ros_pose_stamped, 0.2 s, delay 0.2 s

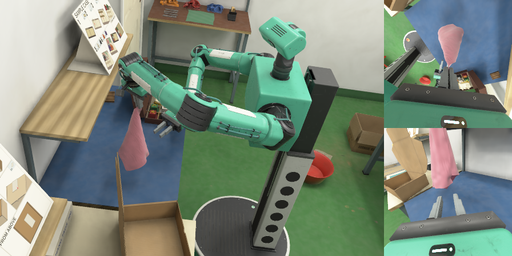R 522 13 931, 59 77 -25, 79 -61 1, 28. L 602 124 1149, -14 -21 -97, 82 -57 0, 2. Base. Camera 417 1350 2007, -3 -79 -61, -99 -6 13
right_pose: {position: {x: 0.5216, y: 0.0134, z: 0.9307}, orientation: {x: -0.706, y: -0.352, z: -0.554, w: 0.266}}
right_gripper: {position: 0.0276}
left_pose: {position: {x: 0.6019, y: 0.1237, z: 1.1489}, orientation: {x: 0.878, y: 0.462, z: -0.112, w: 0.059}}
left_gripper: {position: 0.0017}
base: {forward: 0.0000, left: 0.0000, turn_left: 0.000}

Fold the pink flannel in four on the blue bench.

right_pose: {position: {x: 0.5215, y: 0.0135, z: 0.9308}, orientation: {x: -0.706, y: -0.352, z: -0.554, w: 0.266}}
left_pose: {position: {x: 0.6017, y: 0.1237, z: 1.1490}, orientation: {x: 0.878, y: 0.462, z: -0.112, w: 0.059}}
left_gripper: {position: 0.0028}
